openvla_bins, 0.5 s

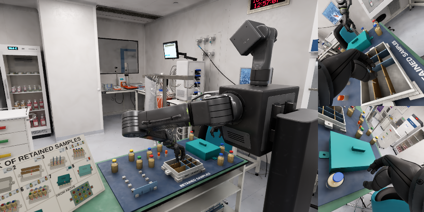R 421 219 1327, -1 98 22, -98 -6 21, 29, tips 13 18 104, 20 60 106, 5 60 105, -8 34 56, -18 33 50. L 121 310 1044, 7 98 19, -73 18 -65, 14, tips 12 -26 105, 20 -53 105, 5 -52 105, -8 -34 55, -18 -33 49. Base. Camera 1515, 1 -98 -22

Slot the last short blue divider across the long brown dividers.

128 128 128 128 128 128 94 128 128 128 128 128 128 128 128 128 128 128 128 128 128 128 90 133 92 127 57 116 43 128 128 128 128 128 128 128 128 128 128 128 128 128 128 129 128 128 128
